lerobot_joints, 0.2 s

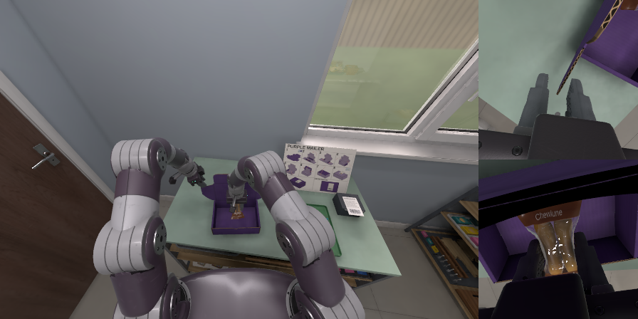R joints -27 45 17 87 -2 31 29, 454 5 139, 0 -1 -100, -1 -100 1, 36. L joints 6 30 19 91 29 32 -103, 534 179 244, 23 -24 -95, -94 -31 -15, 24. Torso joints 760. Base. Camera 26 0 881, 73 -1 -69, -1 -100 0
{"right_j1.pos": -26.7, "right_j2.pos": 45.3, "right_j3.pos": 16.7, "right_j4.pos": 87.3, "right_j5.pos": -1.6, "right_j6.pos": 30.7, "right_j7.pos": 28.7, "right_grip.pos": 38, "left_j1.pos": 5.7, "left_j2.pos": 29.8, "left_j3.pos": 18.9, "left_j4.pos": 90.8, "left_j5.pos": 29.1, "left_j6.pos": 31.8, "left_j7.pos": -102.7, "left_grip.pos": 25, "t1.pos": 759.5, "forward.pos": 0.0, "left.pos": 0.0, "turn_left.pos": 0.0}

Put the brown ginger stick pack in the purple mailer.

{"right_j1.pos": -31.2, "right_j2.pos": 52.4, "right_j3.pos": 15.2, "right_j4.pos": 79.9, "right_j5.pos": 0.1, "right_j6.pos": 32.2, "right_j7.pos": 31.1, "right_grip.pos": 37, "left_j1.pos": 5.6, "left_j2.pos": 29.8, "left_j3.pos": 18.9, "left_j4.pos": 90.7, "left_j5.pos": 29.1, "left_j6.pos": 31.8, "left_j7.pos": -102.7, "left_grip.pos": 25, "t1.pos": 759.5, "forward.pos": 0.0, "left.pos": -0.1, "turn_left.pos": 0.0}
